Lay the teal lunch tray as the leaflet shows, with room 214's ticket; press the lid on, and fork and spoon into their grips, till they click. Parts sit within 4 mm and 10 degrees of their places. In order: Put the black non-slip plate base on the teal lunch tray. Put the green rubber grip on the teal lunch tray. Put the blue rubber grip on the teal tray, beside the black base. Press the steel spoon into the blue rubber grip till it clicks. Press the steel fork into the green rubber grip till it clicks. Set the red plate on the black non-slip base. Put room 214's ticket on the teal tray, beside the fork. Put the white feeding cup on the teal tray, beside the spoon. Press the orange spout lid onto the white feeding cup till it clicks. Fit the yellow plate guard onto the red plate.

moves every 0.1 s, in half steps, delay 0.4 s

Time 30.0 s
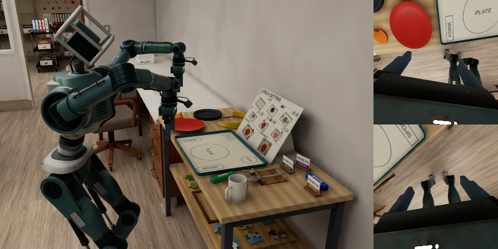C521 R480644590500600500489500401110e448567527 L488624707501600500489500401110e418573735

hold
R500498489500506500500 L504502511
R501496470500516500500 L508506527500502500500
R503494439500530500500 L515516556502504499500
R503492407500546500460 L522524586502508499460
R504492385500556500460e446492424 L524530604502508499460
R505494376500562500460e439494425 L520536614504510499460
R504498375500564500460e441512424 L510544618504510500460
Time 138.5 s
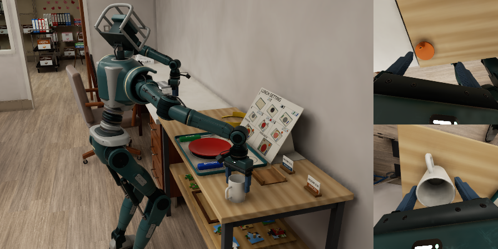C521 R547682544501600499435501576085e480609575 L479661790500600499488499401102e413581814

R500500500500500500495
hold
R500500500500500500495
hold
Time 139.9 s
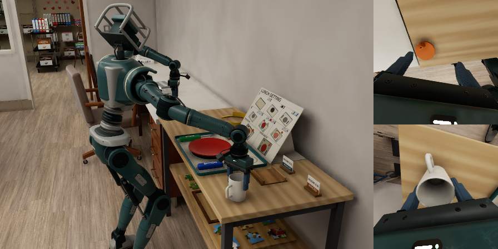C521 R547681545500600499433501575069e480609574 L478663791500600499488499401102e412582814

R534482613501456502500 L483546517500496500500e486542509
R534486613501456502500 L492528512
R534488613502456499500 L496514506
R536494613502456499500 L499506503
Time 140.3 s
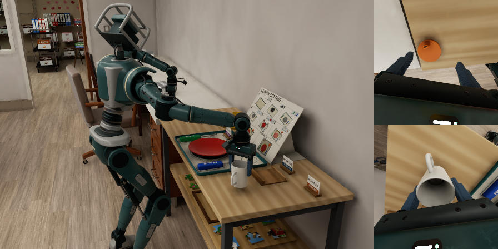C521 R553674563501600499418501558069e479609574 L474674796501600499492499400102e408590818

R538498616502456499500
R536504617500456500500
R534510613500456500500
R532518608502458499500
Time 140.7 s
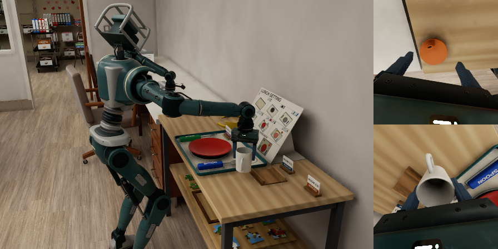C521 R560671588501600499404501527069e486606577 L471681799501600499494499400102e406596819

R528524592502464499500
R520524569502474499500
R514520542499484498500
R507510519
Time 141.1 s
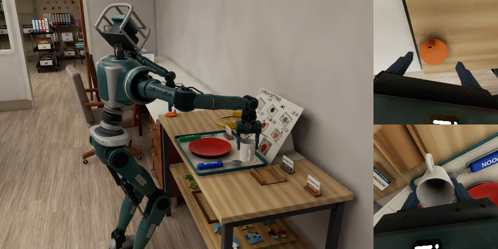C521 R568672613500600500400500494069e499603586 L471682799501600499494499400102e406596819

R502502506502498499500
hold
R499498498500500500500
hold
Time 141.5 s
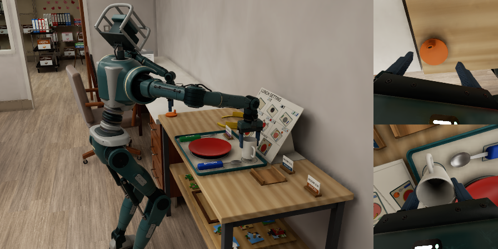C521 R572677628501600500404501473069e507603595 L471682799501600499494499400102e406596819

hold
hold
L501500502
hold
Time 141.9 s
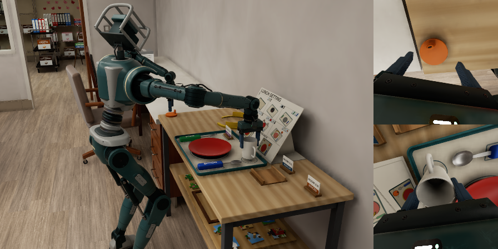C521 R573677629501600501404501472069e508603595 L471682799501600499494499400102e406596819

L500500500
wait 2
R502506499e502494506
R504512499
R503516497
R503518497499502503500
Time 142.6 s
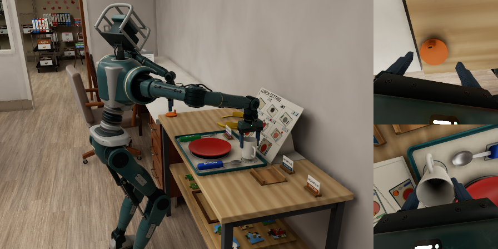C521 R573677629501600501404501472069e508603595 L471682799501600499494499400102e406596819

R502514499
R500508500
hold
R499502498500500500522
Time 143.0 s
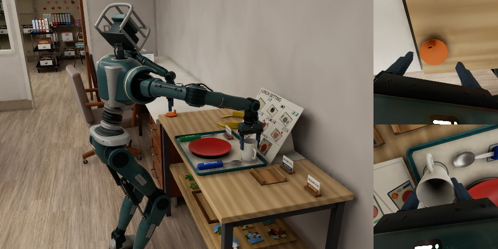C521 R573680628501600501404501473069e508603596 L471682799501600499494499400102e406596819

hold
hold
R500500500
hold
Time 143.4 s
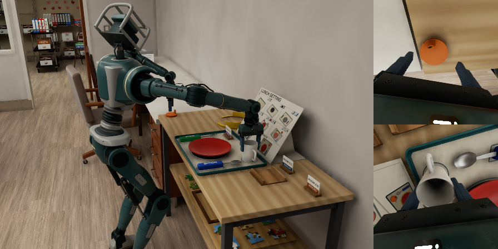C521 R573681628500600500404500473069e509603597 L471682799501600499494499400102e406596819

hold
hold
hold
L501508502
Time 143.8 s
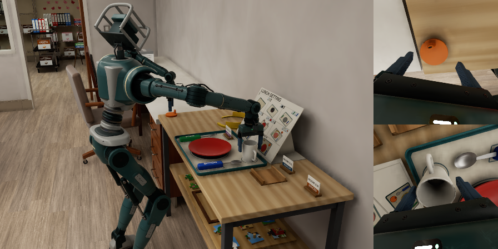C521 R573681628500600500404500473091e509603597 L471682799501600499494499400102e406596819

L500518504
L500532504
L500542504
L499542503
L501536502
L503522501
L500512500
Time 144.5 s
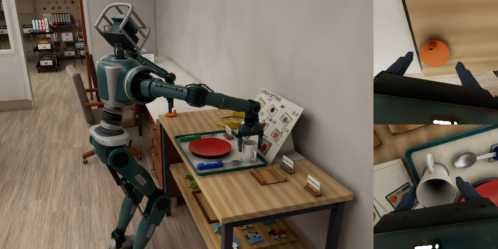C521 R573681628500600500404500473091e509603597 L471685800501600499494499400102e407597819

hold
hold
L500500500500500500460
L500500500500500500460
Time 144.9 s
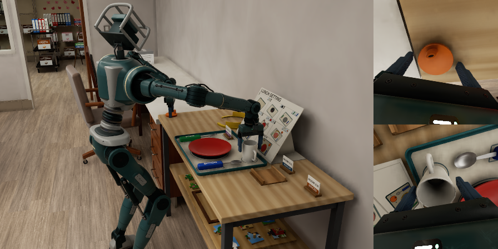C521 R573681628500600500404500473091e509603597 L471693800500600499494499400102e409601819

L500500500500500500460
L500500500500500500460
L500500500500500500460
L500500500500500500490
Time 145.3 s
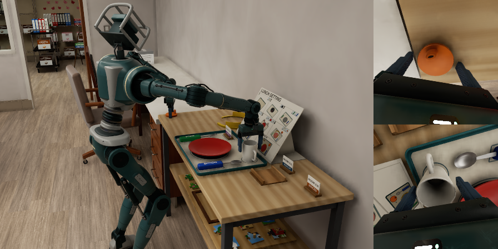C521 R573681628500600500404500473091e509603597 L471694800501600499494499400100e409602819

L500500500500500500490
L500500500500500500490
L500500500500500500490
L500500500500500500490
